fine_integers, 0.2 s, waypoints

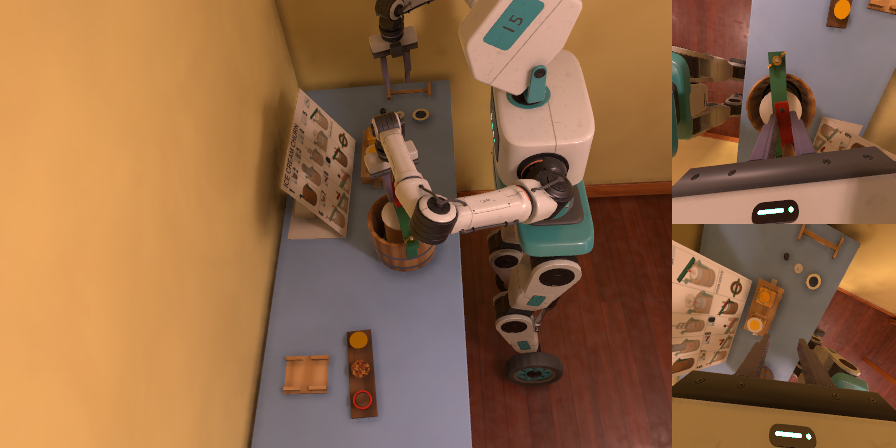R 400 -299 339, 0 0 -100, -97 -25 0, 52. L 406 95 283, -1 1 -100, 94 34 0, 23. Base. Camera 291 1143 1590, 17 -58 -79, -98 -6 -16
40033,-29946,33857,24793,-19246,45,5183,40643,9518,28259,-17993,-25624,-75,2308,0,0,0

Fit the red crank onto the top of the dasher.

40009,-29893,33844,24896,-19182,7,5183,40444,6185,26835,-19328,-24726,-31,682,0,2,0
